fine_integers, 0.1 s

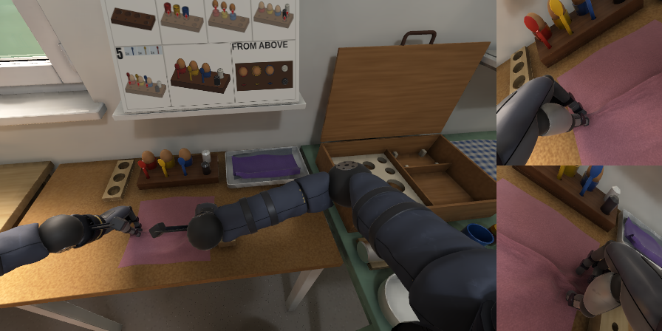R 467 48 15, 3 10 -99, 99 -11 2, 16, tips 16 28 124, 16 74 126, 7 43 74, -10 41 66, -21 39 60. L 497 242 16, -6 -18 -98, -99 14 3, 0, tips 16 -44 125, 17 -57 127, 6 -45 63, -10 -43 56, -22 -42 51. Base. Head -12 46. Camera 128 -16 616, 68 -14 -72, -21 -98 0
46659,4758,1473,-23015,-20528,-1414,1562,1635,2803,12385,1588,7403,12605,659,4329,7441,-987,4052,6595,-2129,3878,5956,49664,24208,1636,19484,-22419,1483,0,1627,-4425,12537,1725,-5705,12693,634,-4527,6297,-997,-4303,5589,-2181,-4169,5071,0,0,0,-2078,8023

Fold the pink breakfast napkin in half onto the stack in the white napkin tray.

46553,4768,1170,-22981,-20531,-1339,3333,1390,1083,12478,1569,7503,12599,657,4325,7446,-989,4055,6612,-2064,3909,5929,49686,24202,1565,19480,-22412,1479,56,1759,-7028,11453,2024,-3049,11493,636,-4523,6271,-1009,-4329,5575,-2144,-4170,5067,-2,0,0,-2074,8023
